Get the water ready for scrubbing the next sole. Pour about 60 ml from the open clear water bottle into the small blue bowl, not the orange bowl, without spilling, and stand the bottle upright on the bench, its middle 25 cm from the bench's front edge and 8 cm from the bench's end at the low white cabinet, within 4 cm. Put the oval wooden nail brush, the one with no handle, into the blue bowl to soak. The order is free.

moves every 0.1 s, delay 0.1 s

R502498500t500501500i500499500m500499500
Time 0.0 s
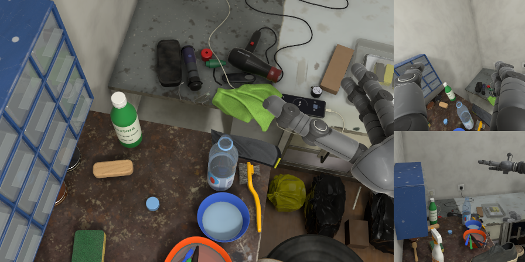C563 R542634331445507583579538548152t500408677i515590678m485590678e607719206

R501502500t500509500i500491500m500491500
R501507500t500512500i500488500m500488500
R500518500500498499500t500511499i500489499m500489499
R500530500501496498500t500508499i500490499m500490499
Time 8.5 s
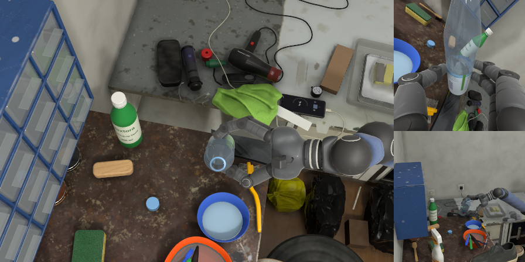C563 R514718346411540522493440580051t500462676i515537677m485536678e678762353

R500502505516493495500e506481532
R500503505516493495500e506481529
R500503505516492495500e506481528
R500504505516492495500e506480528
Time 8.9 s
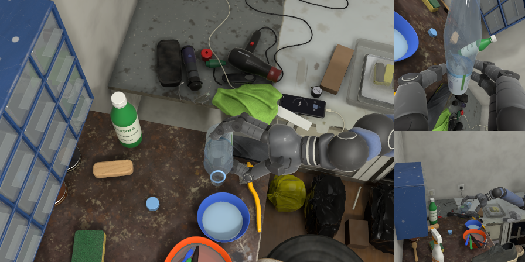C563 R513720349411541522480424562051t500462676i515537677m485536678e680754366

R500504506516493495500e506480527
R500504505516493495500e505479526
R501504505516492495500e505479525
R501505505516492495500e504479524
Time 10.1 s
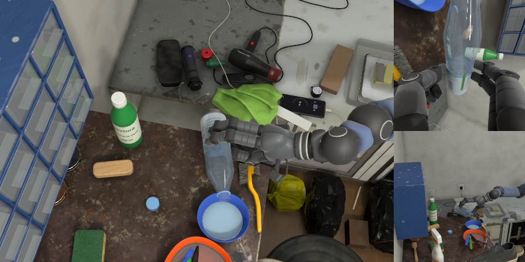C563 R512726354412542522460409513052t500462676i515537677m485536678e684734389

R501498499500500500500
hold
hold
hold
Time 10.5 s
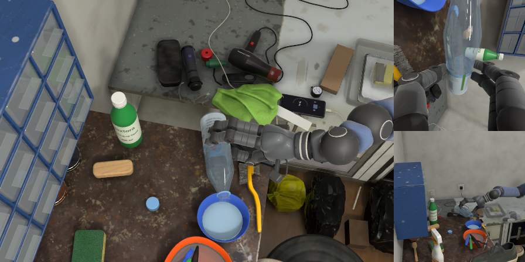C563 R512726354412543522460410513051t500462676i515537677m485536678e683734389

hold
hold
hold
hold
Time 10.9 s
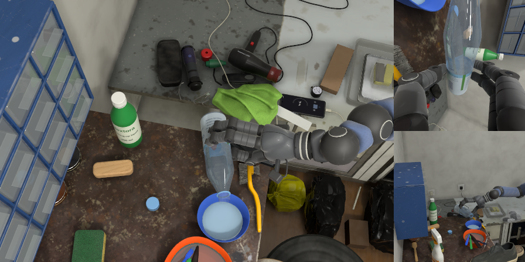C563 R512726354412543522460410513051t500462676i515537677m485536678e683734389

hold
hold
hold
hold
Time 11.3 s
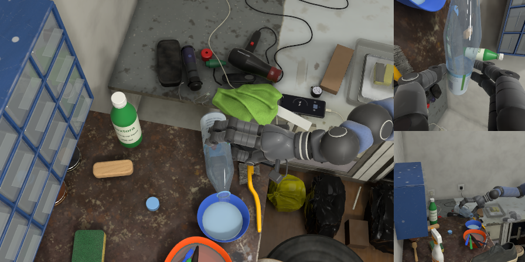C563 R512726354412543522460410513051t500462676i515537677m485536678e683734389

hold
hold
R501498500502500501500
R501498500504500501500
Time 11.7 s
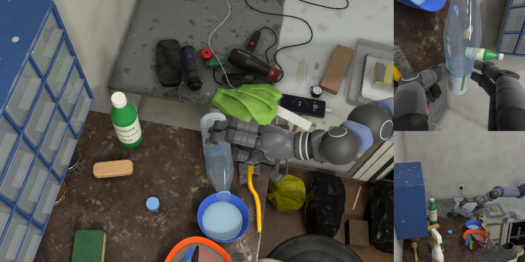C563 R512726354412542522460409512051t500462676i515537677m485536678e684734389

R502497499506500501500
R502497499507500501500
R502496499507500501500
R501494499506500501500e497488510
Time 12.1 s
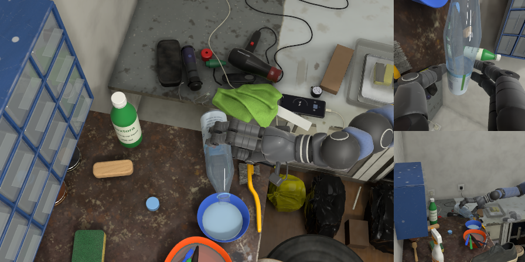C563 R512726354412539526461408504051t500462676i515537677m485536678e684731392

R501492499505501501500
R501494499504501500500
R501495499503500500500
R501496499502500501500
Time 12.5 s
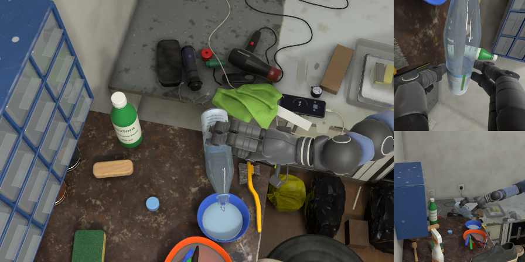C563 R512724354412537529461408498051t500462676i515537677m485536677e682727395

R501496499501500501500
R501497499501500500500
hold
hold
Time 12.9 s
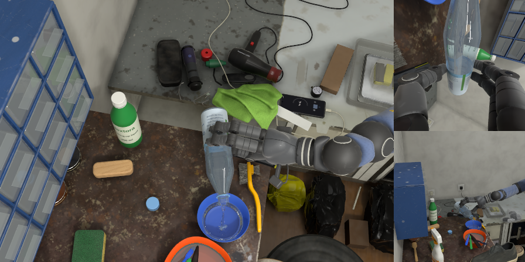C563 R512723354412536529461408497051t500462676i515537677m485536677e682726396

hold
R501497499
R501497499501500500500
hold
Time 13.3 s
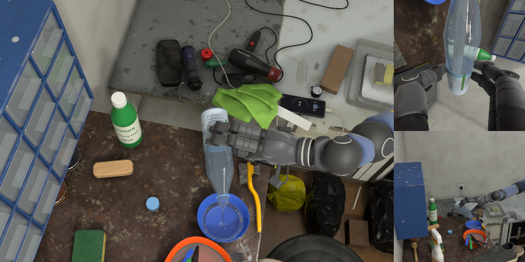C563 R512723354412536529461408497051t500462676i515537677m485536677e682726396

hold
hold
R501497499
hold
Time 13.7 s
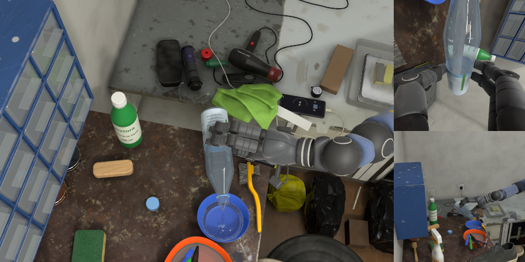C563 R512723354412536530461408496051t500462676i515537677m485536677e681726396

R501497499501500501500
hold
hold
hold
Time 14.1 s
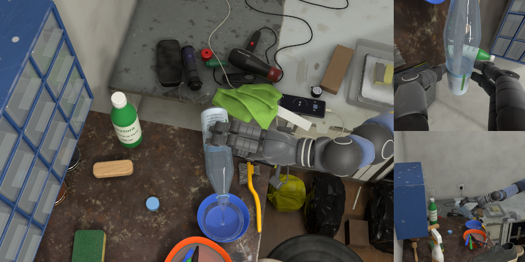C563 R512723354411535530462408496051t500462676i515537677m485536677e681725397

R502497499
hold
R501498499501500500500
R501498499
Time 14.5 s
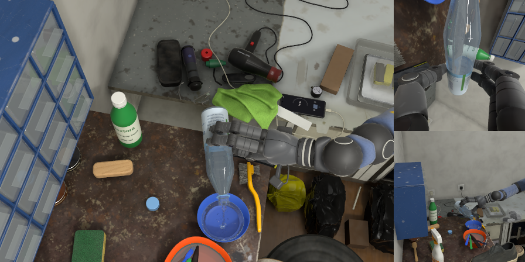C563 R512722354411535530462408495051t500462676i515537677m485536677e681725397

hold
hold
R501497499
hold
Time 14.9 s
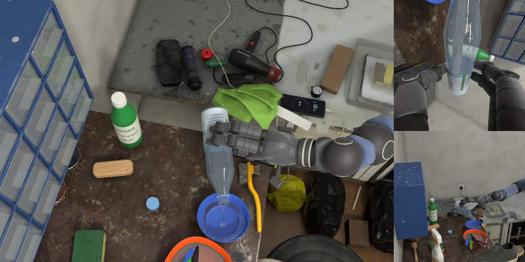C563 R512722354411535530462408495051t500462676i515537677m485536677e681725397

R501500500498500500500
R501504500495500500500
R501507500493500500500
R501508501490500500500
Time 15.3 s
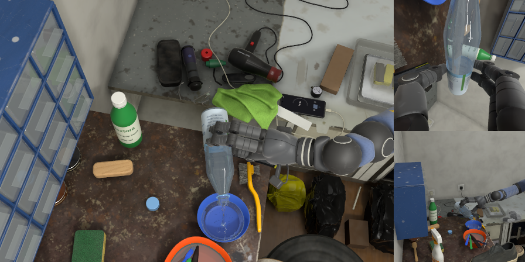C563 R512724354412537528461408500051t500462676i515537677m485536677e683729394

R501504500489500499500
R501500500489500499500
R501498500493499499500
hold
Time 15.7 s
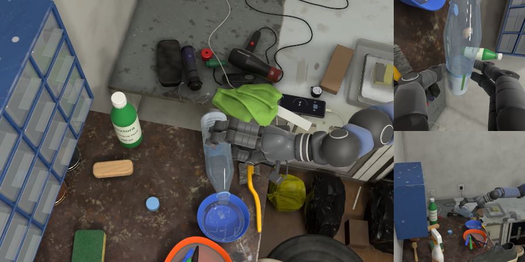C563 R512726354412542523460409513051t500462676i515537677m485536677e684735389

R501498499500500500500
R501497499
hold
hold
